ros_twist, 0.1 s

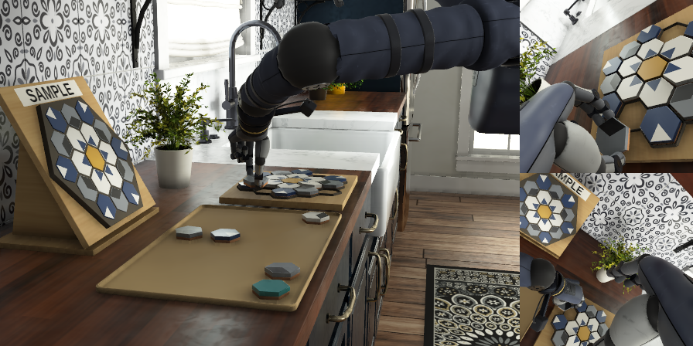R 440 35 1329, 0 0 -100, 100 0 0, 96, tips 15 -12 123, 21 106 124, 4 106 125, -13 107 122, -28 104 102. L 552 7 975, 6 -12 -99, -42 90 -14, 41, tips 15 -18 124, 24 -75 125, 6 -75 125, -10 -43 56, -22 -42 51. Camera 148 1341 1283, 28 -94 -21, -96 -28 0

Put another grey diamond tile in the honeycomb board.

right_twist: {linear: {x: 0.000, y: 0.000, z: 0.000}, angular: {x: 0.00, y: 0.00, z: 0.00}}
right_gripper: {position: 0.096}
right_thumb: {thumb_x: 0.000, thumb_y: 0.000, thumb_z: 0.000}
right_index: {index_x: 0.000, index_y: 0.000, index_z: 0.000}
right_middle: {middle_x: 0.000, middle_y: 0.000, middle_z: 0.000}
right_ring: {ring_x: 0.000, ring_y: 0.000, ring_z: 0.000}
right_little: {little_x: 0.000, little_y: 0.000, little_z: 0.000}
left_twist: {linear: {x: -0.013, y: -0.070, z: -0.014}, angular: {x: -0.11, y: -0.03, z: -0.67}}
left_gripper: {position: 0.027}
left_thumb: {thumb_x: 0.000, thumb_y: 0.000, thumb_z: 0.000}
left_index: {index_x: 0.000, index_y: 0.000, index_z: 0.000}
left_middle: {middle_x: 0.000, middle_y: 0.000, middle_z: 0.000}
left_ring: {ring_x: 0.000, ring_y: 0.000, ring_z: 0.000}
left_little: {little_x: 0.000, little_y: 0.000, little_z: 0.000}
